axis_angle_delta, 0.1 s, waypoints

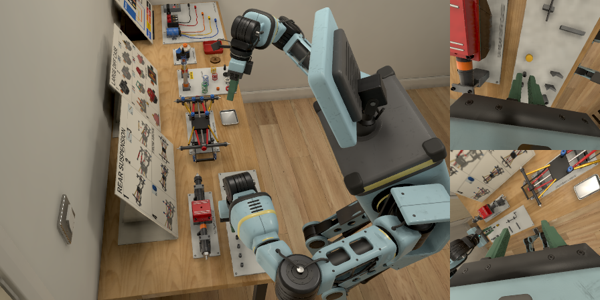R 451 -285 304, 21 21 -95, -28 -92 -27, 66. L 479 71 53, 0 0 -100, -100 -1 0, 14. Base. Camera 603 755 1147, -8 -68 -73, -99 12 0

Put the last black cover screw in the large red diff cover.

right position: 0.1 0.0 0.0; rotation: 0.29 0.39 -0.87 0.9
left position: 0.0 0.0 -0.3; rotation: 0.10 -0.27 -0.96 0.7
base: 0.0 0.1 0.0
